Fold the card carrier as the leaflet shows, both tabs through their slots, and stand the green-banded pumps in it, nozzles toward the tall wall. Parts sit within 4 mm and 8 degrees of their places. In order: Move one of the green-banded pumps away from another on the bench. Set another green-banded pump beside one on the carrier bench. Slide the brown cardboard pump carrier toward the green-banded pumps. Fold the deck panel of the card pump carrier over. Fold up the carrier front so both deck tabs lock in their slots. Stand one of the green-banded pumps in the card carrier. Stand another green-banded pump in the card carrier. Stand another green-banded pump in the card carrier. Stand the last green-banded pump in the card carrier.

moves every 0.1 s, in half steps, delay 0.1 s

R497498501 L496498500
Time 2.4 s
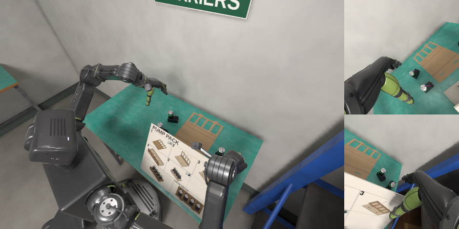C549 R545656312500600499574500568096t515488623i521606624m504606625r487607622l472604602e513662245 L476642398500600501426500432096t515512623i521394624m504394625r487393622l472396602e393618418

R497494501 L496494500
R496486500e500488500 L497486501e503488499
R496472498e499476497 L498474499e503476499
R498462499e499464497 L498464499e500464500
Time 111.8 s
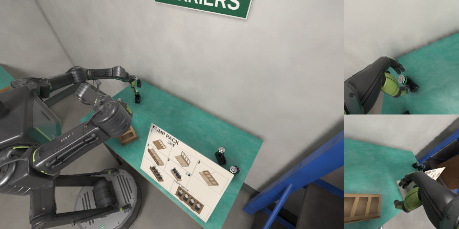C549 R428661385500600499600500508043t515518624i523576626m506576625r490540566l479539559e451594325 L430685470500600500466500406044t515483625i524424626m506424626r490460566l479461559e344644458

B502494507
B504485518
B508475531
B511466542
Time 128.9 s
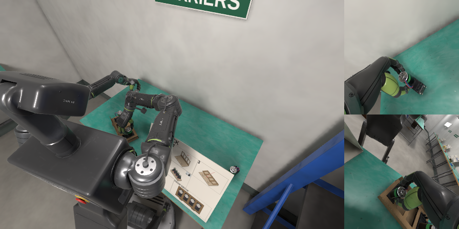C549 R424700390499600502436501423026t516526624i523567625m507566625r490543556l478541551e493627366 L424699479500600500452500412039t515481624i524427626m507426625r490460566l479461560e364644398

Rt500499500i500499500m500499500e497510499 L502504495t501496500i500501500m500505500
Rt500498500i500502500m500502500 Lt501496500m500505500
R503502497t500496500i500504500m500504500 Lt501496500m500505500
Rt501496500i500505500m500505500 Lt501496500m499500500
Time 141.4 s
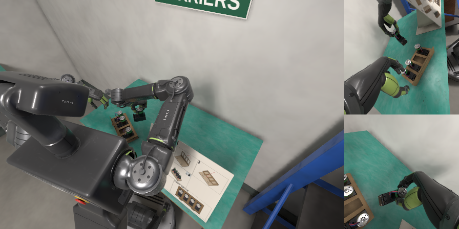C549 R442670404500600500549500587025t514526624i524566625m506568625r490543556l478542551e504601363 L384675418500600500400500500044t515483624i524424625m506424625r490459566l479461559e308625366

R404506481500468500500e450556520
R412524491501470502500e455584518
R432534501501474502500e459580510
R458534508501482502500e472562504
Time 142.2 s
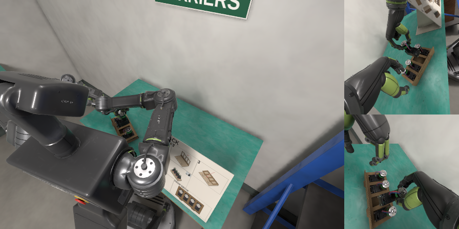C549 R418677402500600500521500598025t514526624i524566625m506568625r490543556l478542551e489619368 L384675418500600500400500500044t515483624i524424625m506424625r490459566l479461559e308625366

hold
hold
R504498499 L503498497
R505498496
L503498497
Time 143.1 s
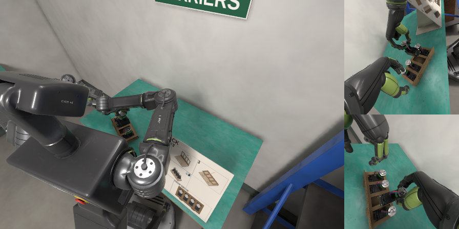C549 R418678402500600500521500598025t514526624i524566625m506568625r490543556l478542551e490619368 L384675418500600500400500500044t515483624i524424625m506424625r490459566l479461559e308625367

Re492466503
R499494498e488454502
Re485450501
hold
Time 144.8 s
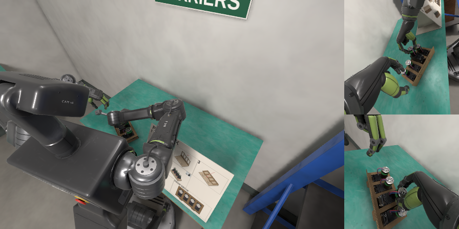C549 R419691400480597510525495597025t514526624i524566625m506568625r490543556l478542551e498631364 L384675418500600500400500500044t515483624i524424625m506424625r490459566l479461559e308625367

R515504495
R504508501495500491500e489510500
R492512507488498483500e463516504
R489508506491498486500e472512504
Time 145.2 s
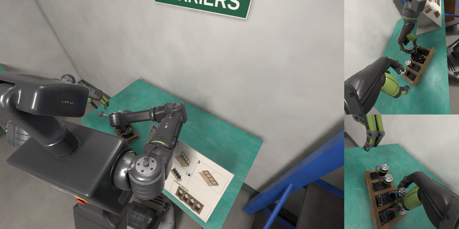C549 R420694400483598509525496597025t514526624i524566625m506568625r490543556l478542551e499634363 L384675418500600500400500500044t515483624i524424625m506424625r490459566l479461559e308625367

hold
hold
hold
hold
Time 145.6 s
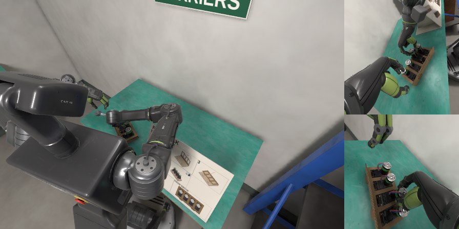C549 R419695401489599505524498597025t514526624i524566625m506568625r490543556l478542551e495636364 L384675418500600500400500500044t515483624i524424625m506424625r490459566l479461559e308625367

hold
R499498498e494482506
Re486458514
R499496498e481436517
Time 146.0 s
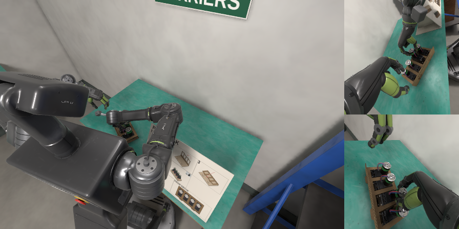C549 R419695401488599505524498597025t514526624i524566625m506568625r490543556l478542551e495634364 L384675418500600500400500500044t515483624i524424625m506424625r490459566l479461559e308625367

Re478428516
R501494497e475424513
R501494497e470424511
Re462426505
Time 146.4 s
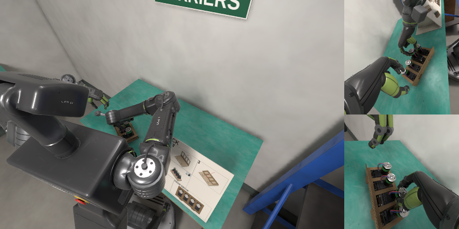C549 R419696401489599505524498597025t514526624i524566625m506568625r490543556l478542551e490620368 L384675418500600500400500500044t515483624i524424625m506424625r490459566l479461559e308625367

Re471444502
hold
hold
hold
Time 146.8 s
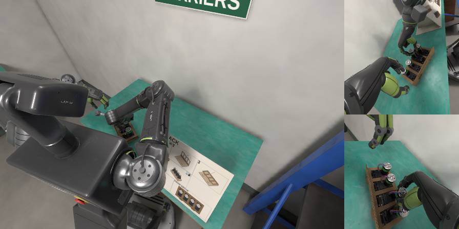C549 R419695401489599505524498597025t514526624i524566625m506568625r490543556l478542551e485609368 L384674418500600500400500500044t515483624i524424625m506424625r490459566l479461559e308625367

R501496497
hold
R494504500496500495500
R487514505491500486500e467526503
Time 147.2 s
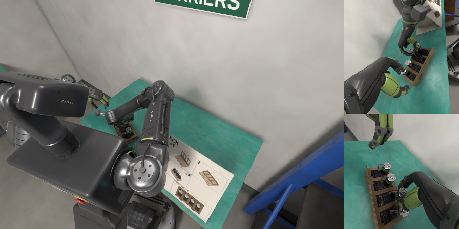C549 R419695401489599504524498597025t514526624i524566625m506568625r490543556l478542551e485609368 L384675418500600500400500500044t515483624i524424625m506424625r490459566l479461559e308625367

R485516505490498482500e473538503
R491514503493498487500e481532500
R497510499496500495500e494526500
R501506497e500522500 Le500500500
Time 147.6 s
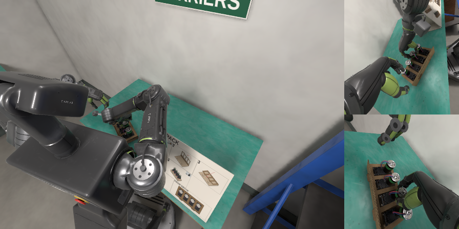C549 R416699402499600498523502597025t514526624i524566625m506568625r490543556l478542551e480615369 L384675418500600500400500500044t515483624i524424625m506424625r490459566l479461559e308624367

R503502497e502518499
hold
hold
hold
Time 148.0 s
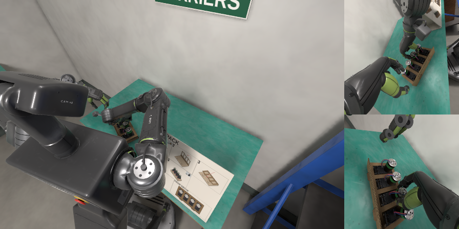C549 R416700402500600497523503597025t514526624i524565625m506568625r490543556l478542551e481618369 L384675418500600500400500500044t515483624i524424625m506424625r490459566l479461559e308624367

Rt502523493i498489497
R501500497t501511497i499495498m500494498
Rt500499500i500501500m500501500
Rt500498500i500502500m500502500
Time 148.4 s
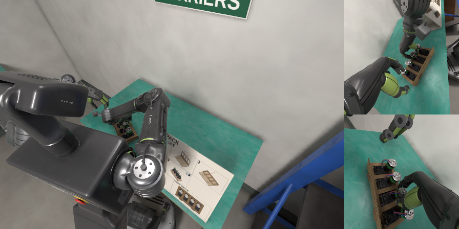C549 R416700402500600497523503597026t514525624i523566625m506568625r490543556l478542551e481618369 L384675418500600500400500500044t515483624i524424625m506424625r490459566l479461559e308624367

Rt500496500i500504500m500505500
Rt500496500i500507500m500505500r500499502l500499501
Rt501496500r500497504l500499503
Rt501498500i500503500m500501500r500498507l501497504
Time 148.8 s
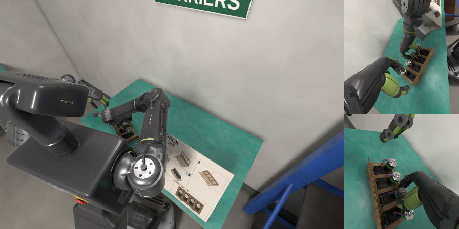C549 R416700402500600497523503597034t514522624i523570625m506572625r490543556l478541551e481618369 L384675418500600500400500500044t515483624i524424625m506424625r490459566l479461559e308624367

Rt501500500l501499505
Rr500500504
Rl500500503
R501484497r500500502e500502500
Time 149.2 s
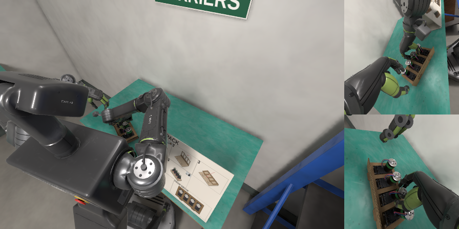C549 R416700402500600497523503597038t515520624i523573625m506573625r490541564l479539557e481618369 L384675418500600500400500500044t515483624i524424625m506424625r490459566l479461559e308624367

R501462497t500498500i500502500m501502500r500500502l500500502e513500500
R507446495t500497500i500503500m501503500e521506499
R513438495e531510498
R528428494l500500501e545514495
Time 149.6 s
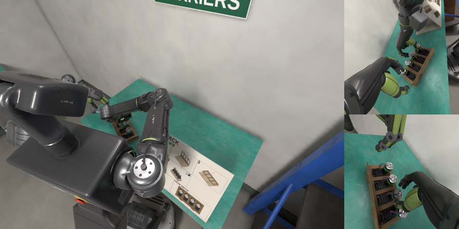C549 R417692402499600497523503597041t515519624i523575625m507575625r490541566l478539559e484618368 L384675418500600500400500500044t515483624i524424625m506424625r490459566l479461559e308624367

R544424493e556522491
R552422492e559520488
R555422493e557486488
R548434492e542458492
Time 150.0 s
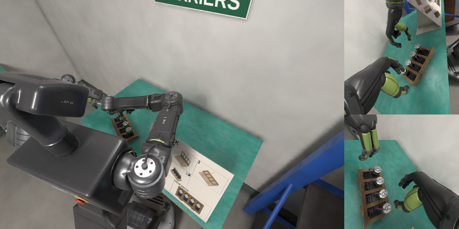C549 R426676401499600498524503597043t515518624i523576625m507576625r490541566l478539560e496622366 L384675418500600500400500500044t515483624i524424625m506424625r490459566l479461559e308624367

R536448494e533462492
R520468495e520480495
R507486495e504494499
hold
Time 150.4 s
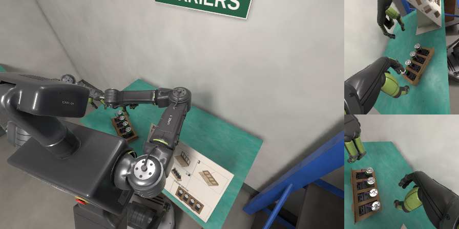C549 R433667400499600498523503597043t515518624i523576625m507576625r490541566l478539560e504615365 L384675418500600500400500500044t515483624i524424625m506424625r490459566l479461559e308625367

R501498497
hold
hold
hold
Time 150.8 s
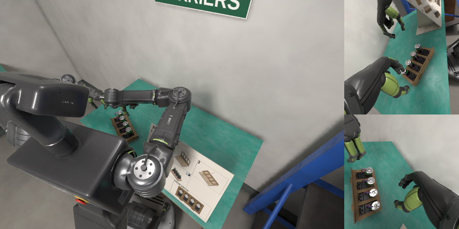C549 R433667400500600497524503597043t515518624i523576625m507576625r490541566l478539560e504615365 L384675418500600500400500500044t515483624i524424625m506424625r490459566l479461559e308625367

hold
hold
hold
hold
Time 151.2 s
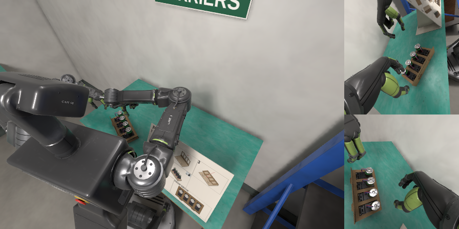C549 R433667400500600497524503597043t515518624i523576625m507576625r490541566l478539560e504615365 L384675418500600500400500500044t515483624i524424625m506424625r490459566l479461559e308625367

done
